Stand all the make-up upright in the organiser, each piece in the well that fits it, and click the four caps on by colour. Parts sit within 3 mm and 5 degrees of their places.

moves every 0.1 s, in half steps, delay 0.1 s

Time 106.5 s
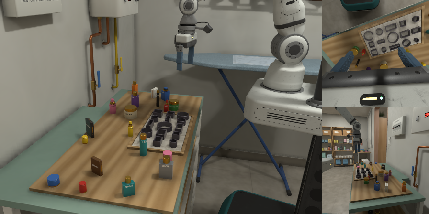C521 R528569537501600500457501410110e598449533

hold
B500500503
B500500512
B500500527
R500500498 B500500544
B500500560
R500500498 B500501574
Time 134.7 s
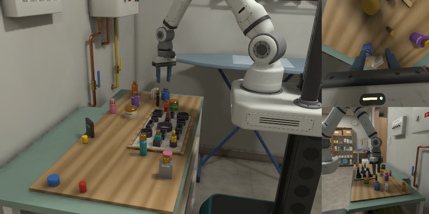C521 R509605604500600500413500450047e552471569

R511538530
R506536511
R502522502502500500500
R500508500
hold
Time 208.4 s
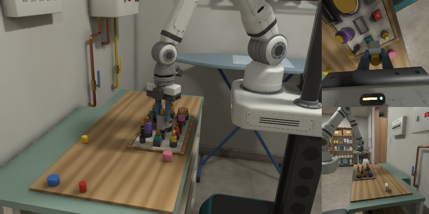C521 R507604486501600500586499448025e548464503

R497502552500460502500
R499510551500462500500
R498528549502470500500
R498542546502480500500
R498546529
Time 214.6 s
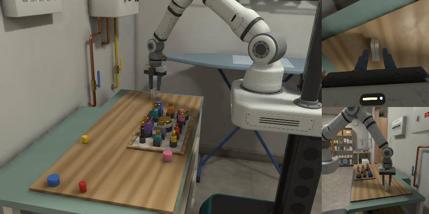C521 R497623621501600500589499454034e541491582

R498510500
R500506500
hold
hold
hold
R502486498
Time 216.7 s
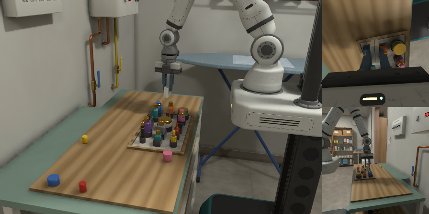C521 R513602558501600501595500469018e554460544

R529486387498490498500
R528492385498490500500
R526508386498492500500
R524526393500492500500
R520556412
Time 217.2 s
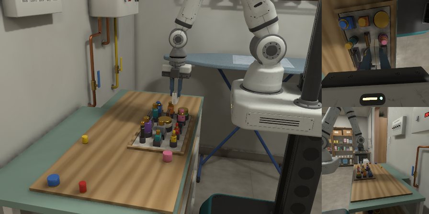C521 R521599530500600500597500476018e559455528

R516576433498496498500
R508572461
R503552485
R500526498
hold
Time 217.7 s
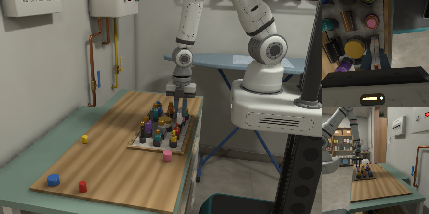C521 R524614515501600500598499479018e545464518

hold
hold
R500508500
R500520500
R500530500
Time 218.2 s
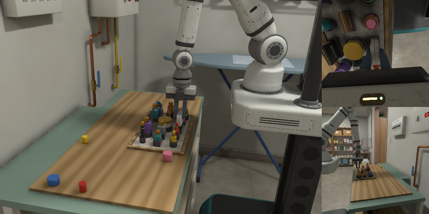C521 R524616515501600500598499479018e543465518

R500532500
R500528500
R500522500500500502509
hold
hold
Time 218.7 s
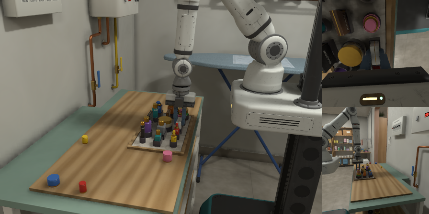C521 R524623515501600500598499479018e536471517

hold
hold
hold
R500484500
R500464500
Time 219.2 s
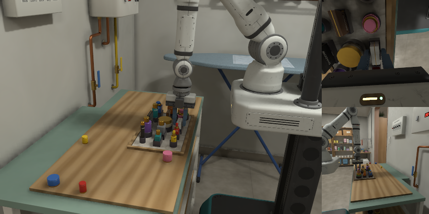C521 R524623515501600500598499479027e536472517

R500432500
R500412498
R487414495500502500500
R471434490500504500500
R438460477499508504500
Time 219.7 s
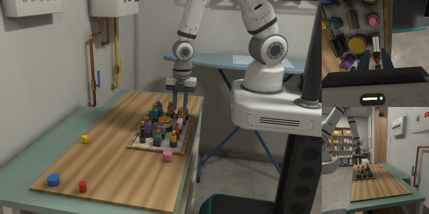C521 R523605515500600500598500478027e552459519

R413482466499514506521
R397496457497516507500
R394502453495518507500
R395502451496518509500
R397500449496518509500
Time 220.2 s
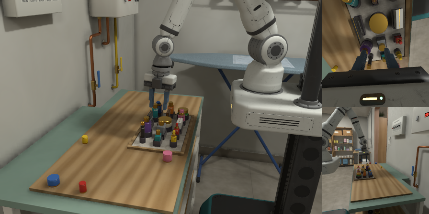C521 R500602505495600498594504466048e549461516

R397500442496516509500
R399500440494518510500
R402500435494518510500
R404500433492518510500
R407500430491518508500
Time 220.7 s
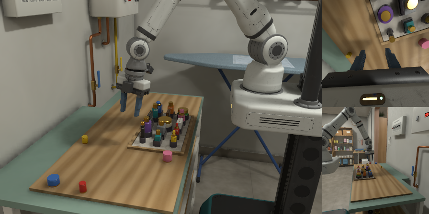C521 R474602490487599496587509451048e539470509

R411498427491518508500
R414498423491518508500
R417498418490518508500
R421496417490518508500
R424494412488520509500
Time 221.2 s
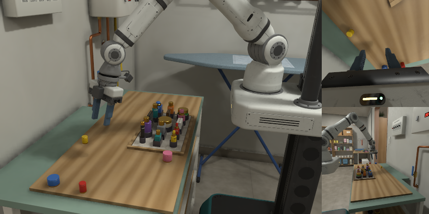C521 R452603470480598491577510437048e530481500

R429494409487520507500
R432496404487520507500
R436494403485520507500
R442494400485520507500
R449494398483520506500
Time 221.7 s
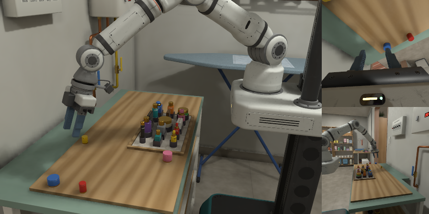C521 R435601447472595485564507424048e524495490

R456502401484518503500
R469520423486514503500
R481544451490508502500
R491572477495504503500
R496588493
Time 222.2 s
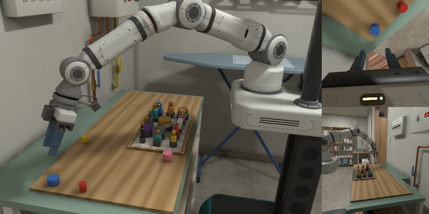C521 R426607427468592479554500416048e520512481

R500578500
R502552502
R503524503
hold
hold
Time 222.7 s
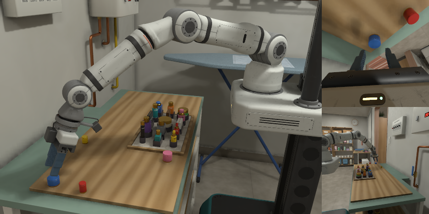C521 R426621427467592479554500416048e517522479

hold
R500510500502500498500
R500522500
R500534500
R500534500
R502532502
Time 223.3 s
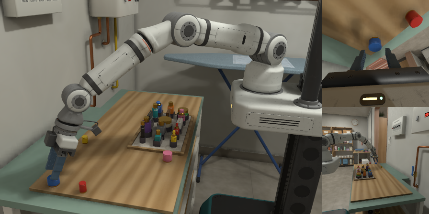C521 R426625427468592479554500416048e517525479

R500524500500500500460
R500514500500500500460
R500506500500500500460
R500500500500500500460
R500498500500500500463
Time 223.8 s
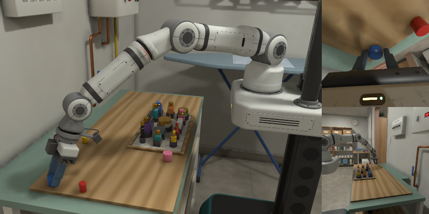C521 R426631427468593480554500416037e516529479

hold
hold
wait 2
R503486503
R509472512
R522458536
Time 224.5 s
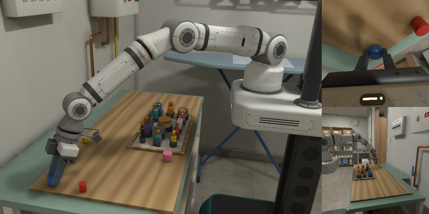C521 R427630428468593480554500416033e516529479

R538458563
R551462583
R557470592
R558476596
R558478596
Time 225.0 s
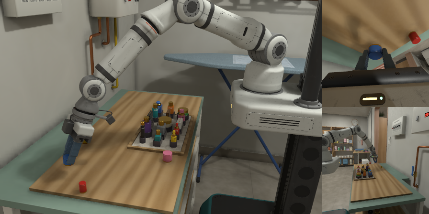C521 R436620443468592479554500416033e520506486

R558482596
R558484596
R560484598
R560484598
R560484598
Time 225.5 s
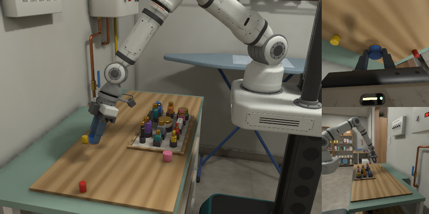C521 R451615468468592479554500416033e525488499

R558484596
R558484596
R558484598
R560486598
R560486598
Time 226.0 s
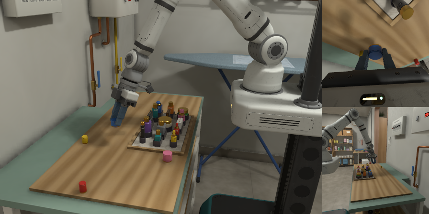C521 R465611492468593479554499416033e531476513

R560486596
R560486596
R558484596
R558484596
R560486596
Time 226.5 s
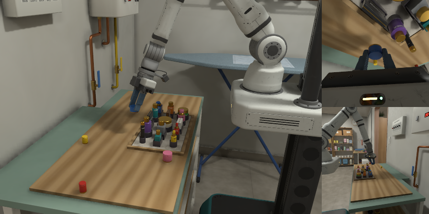C521 R480607517468592479554499416033e539468528

R560488596
R560492598
R558496596
R555504592
R548514582
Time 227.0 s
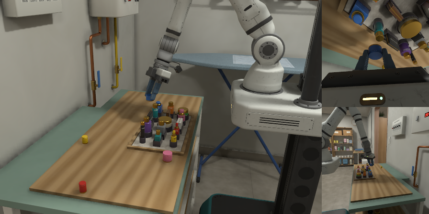C521 R495604541468592478554499416033e548463543

R535524556
R518526527
R506518507
hold
hold
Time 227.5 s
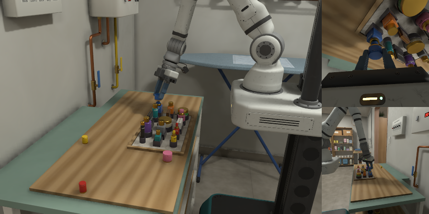C521 R502609553469593478554499416033e548466553

hold
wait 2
R500510502
R500520502
R500528502
R502528500
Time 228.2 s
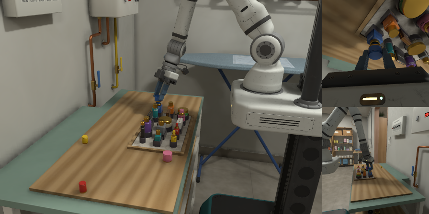C521 R502611553469593479554499416033e546467554

R502528500
R500526500
R500522500
R500526500
R500528500
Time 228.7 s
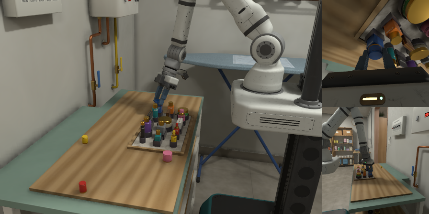C521 R502615553468592478554499416033e542471556

R500526500
R500516500
R500506500
R500494500
R500486500
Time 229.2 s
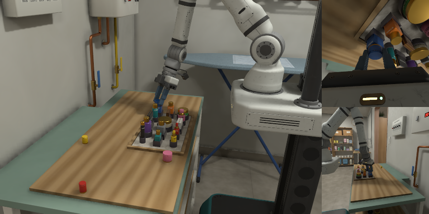C521 R502615553468592478554499416033e543471556

R500484500
hold
hold
hold
R500504500
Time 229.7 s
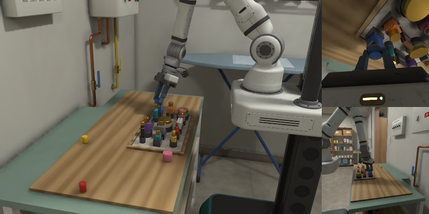C521 R502613553469593479554499416033e544469555

R500508500
R500510500
R500508500500500500510
R502506500
hold
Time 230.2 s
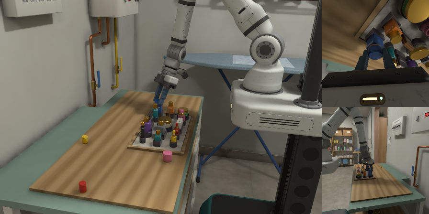C521 R502615553469593479554499416033e543471555

hold
hold
hold
R500484500
R498464498
R490438492
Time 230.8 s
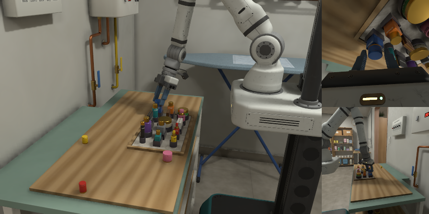C521 R502615553469593478554499416043e543470555

R479424480502502500500
R457434462505508495500
R438458442506514490493
R424486431506516489500
R421504429506518489500
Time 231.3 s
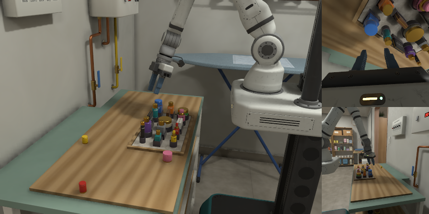C521 R494600546471594483550500413043e551461543

R421516429505520487500
R419520428505520487500
R418522426503520487500
R420522425503520487500
R420522425503520487500
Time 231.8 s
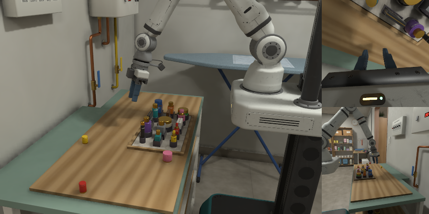C521 R474604528479598492536500407036e538469530

R420522425503520487500
R420522425503518487500
R420522425503518487500
R420526423501518487500
R422530425501520487500
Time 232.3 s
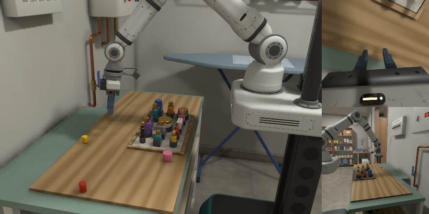C521 R454609509491600498520500402036e524484517

R425534428501518487500
R430536433502516489500
R451536451501512494500
R472532473500506498500
R488520490
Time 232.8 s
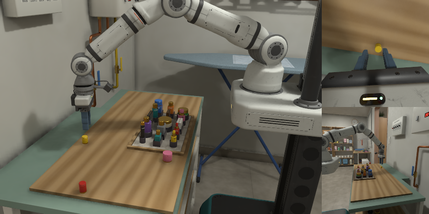C521 R436618492501600501506501400036e512507507

hold
hold
hold
hold
hold
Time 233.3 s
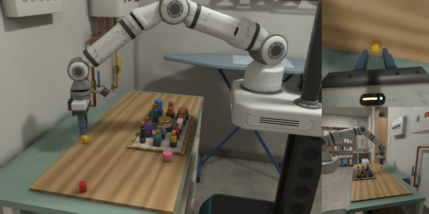C521 R435621491501600501505501400036e511511507

R502510500
R502522500
R500538500
R498542500
R500538500
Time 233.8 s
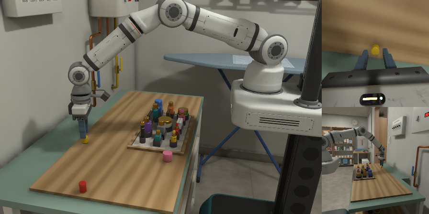C521 R435626491501600501505501400036e510513506

R500524500500500500465
R502514500
hold
hold
R500500500
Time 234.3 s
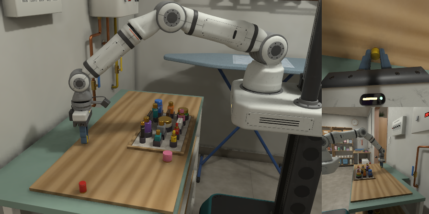C521 R435631491501600501505501400020e509518506

hold
hold
R500484500
R504466499
R518436498
R536418496
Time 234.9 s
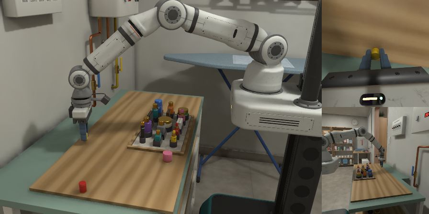C521 R435627491501600501505501400020e509515506

R560412495
R581426495
R597444493
R607460491
R612472490
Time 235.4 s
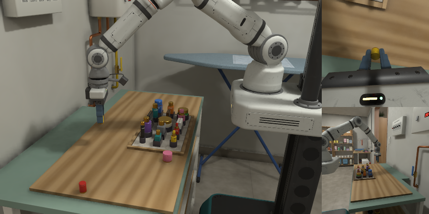C521 R454609489500600501505501400020e521491506

R612480490
R612486490
R614490490
R615492492
R615494492
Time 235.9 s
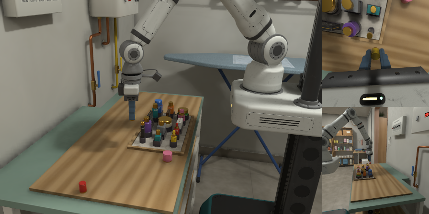C521 R482604487500600501505501400020e536474505

R614498490
R612504490
R607514491
R595524494
R564530494
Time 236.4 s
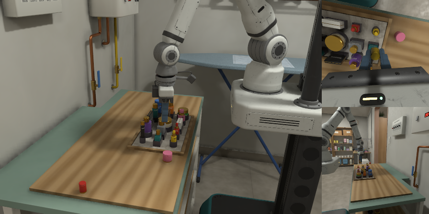C521 R510605485501600501505501400020e549464503

R532530497
R510520500
R502508500
hold
hold
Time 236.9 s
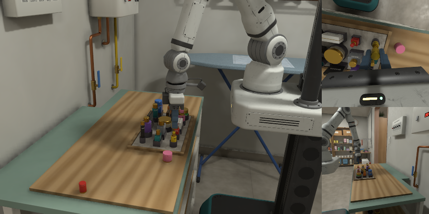C521 R517610485501600501505501400020e549465500

hold
hold
R500510500
R500522500
R500530500
R500532500
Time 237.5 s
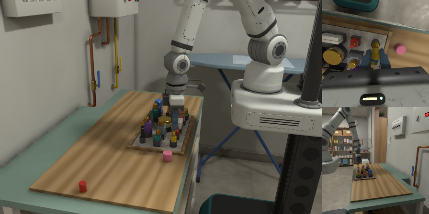C521 R517612485501600501505501400020e547466499

R500530500
R500528500
R500524500
R500526500
R500528500
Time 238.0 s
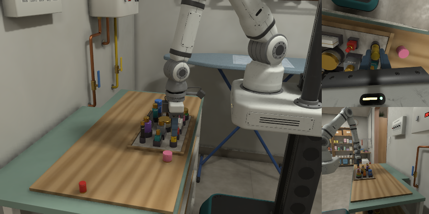C521 R517618485501600501505501400020e543470497

R500526500
R502514500
R502504500
R502492500
R502482500
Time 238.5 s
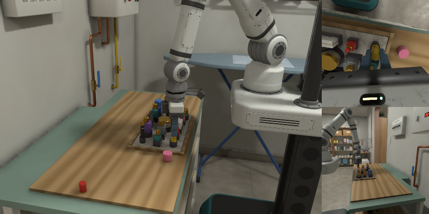C521 R517618484500600501505501400020e543471497

R500482500
hold
hold
hold
R500504502
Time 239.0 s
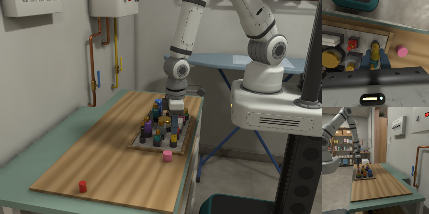C521 R517616484501600501505501400020e545469498

R500510500
R500514500
R500512500500500500510
R500506500
hold
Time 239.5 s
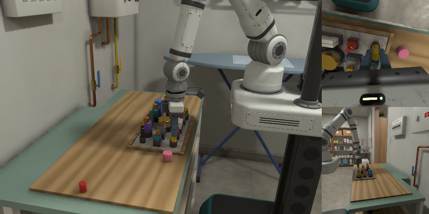C521 R517618485501600501505501400020e543470497

hold
hold
hold
R500484500500500500504
R500466498
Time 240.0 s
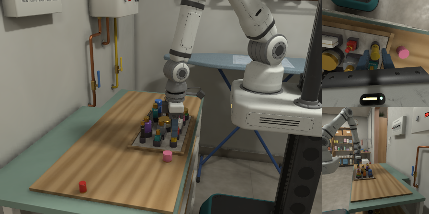C521 R517618485501600501505501400034e543471497

R492442491
R482430481500502500500
R457436460500504500500
R438458442500506500500
R425486426500508500500
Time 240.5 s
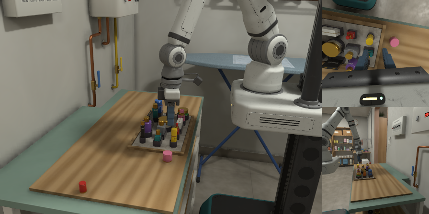C521 R511604479501600501503501400034e551464500

R420506423500510500500
R420516423500510500500
R420520423498510500500
R420522423498508500500
R420522423498508500500
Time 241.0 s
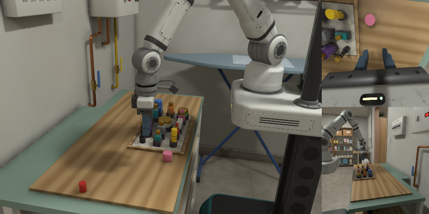C521 R491606459501600501495501400034e543473490

R420522423500510502500
R420522423500510502500
R420522423500510500500
R420522425498508500500
R420522425498508502500
